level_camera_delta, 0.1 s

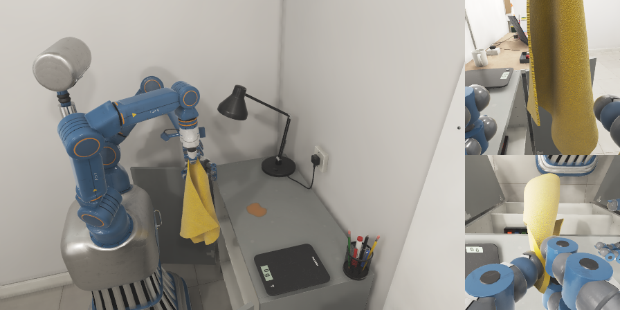R -156 598 947, 0 100 0, -20 0 98, 0, tips 0 -9 117, 15 8 119, -17 7 119. L -158 792 1105, 21 8 -97, -98 0 -21, 82, tips 0 53 116, 15 -51 117, -15 -51 117. Camera 1760, -2 53 85, 100 4 0

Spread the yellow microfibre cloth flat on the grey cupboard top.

R500500500t500511492i499493496m502493497 L500500500500500500501t500500500
